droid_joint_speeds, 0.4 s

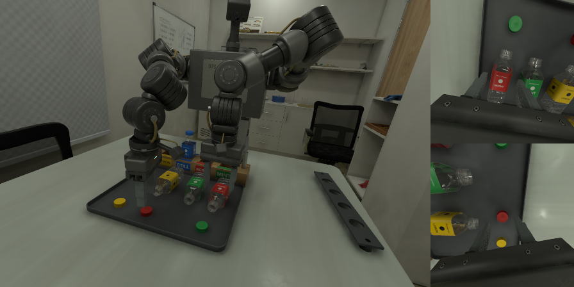R joints 96 -15 -137 37 -60 41 -133, 660 -39 61, 0 0 -100, 97 24 0, 50. L joints 108 9 -127 94 -55 16 -8, 544 120 74, 0 0 -100, -3 -100 0, 62. Torso joints 642. Base. Camera 1042 237 370, -91 -25 -33, -30 95 9

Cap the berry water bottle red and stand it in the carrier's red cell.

[-0.17, -0.04, -0.09, -0.12, 0.11, -0.03, 0.03, 0.54, -0.25, 0.01, 0.04, -0.12, -0.03, -0.17, -0.07, 0.43, 0.001, 0.000, 0.000, 0.000]
